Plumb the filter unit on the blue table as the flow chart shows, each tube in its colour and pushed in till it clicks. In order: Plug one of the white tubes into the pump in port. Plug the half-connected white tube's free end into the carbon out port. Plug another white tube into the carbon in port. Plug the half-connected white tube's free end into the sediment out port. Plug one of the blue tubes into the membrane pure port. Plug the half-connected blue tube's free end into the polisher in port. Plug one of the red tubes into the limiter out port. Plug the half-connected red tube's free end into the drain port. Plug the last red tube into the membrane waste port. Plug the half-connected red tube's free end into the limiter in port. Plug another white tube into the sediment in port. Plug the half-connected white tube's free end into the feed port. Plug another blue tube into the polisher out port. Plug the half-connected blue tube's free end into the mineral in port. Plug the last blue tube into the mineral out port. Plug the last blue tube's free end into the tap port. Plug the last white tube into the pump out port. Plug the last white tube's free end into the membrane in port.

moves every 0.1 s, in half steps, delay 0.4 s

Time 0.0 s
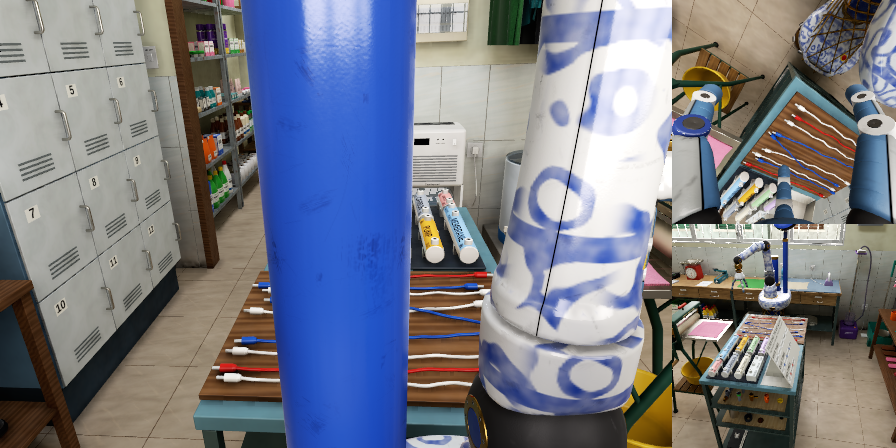C522 R592572390500600500400500499142t500418647i571541647m429541647e541488331

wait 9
R497498502
R476496510501504502500
R449490520503506501500
R411484538504512502500
R381478551505516504500
R366476555505518504500
R359476552505518504500
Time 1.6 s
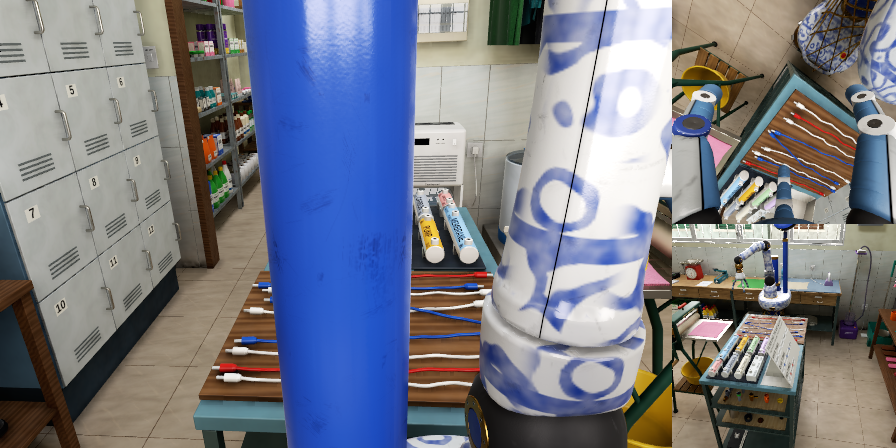C522 R589571391499600500400499501142t500418647i571541647m429541647e541488330

R356476540506518506500
R353476526506518506500
R348476510506516506500
R347478496504516507500
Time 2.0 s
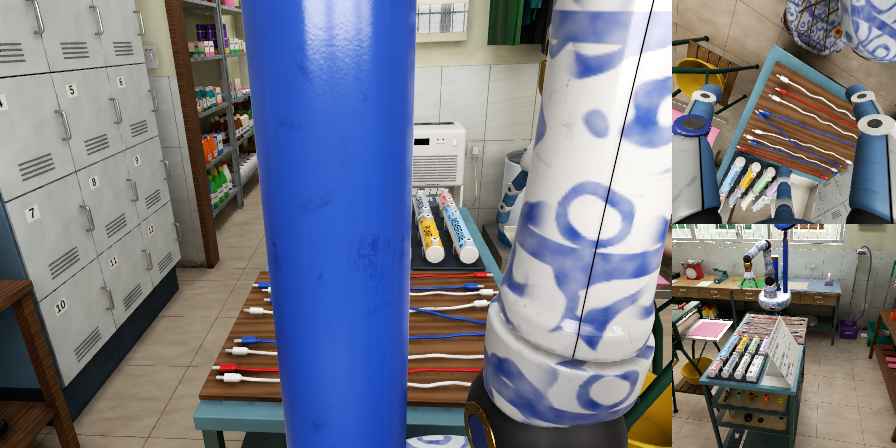C522 R564567402499600503401498512142t500418647i571541647m429541647e540487325

R348480482504516507500
R350480469503514505500
R351482459505514504500
R354482453503512505500
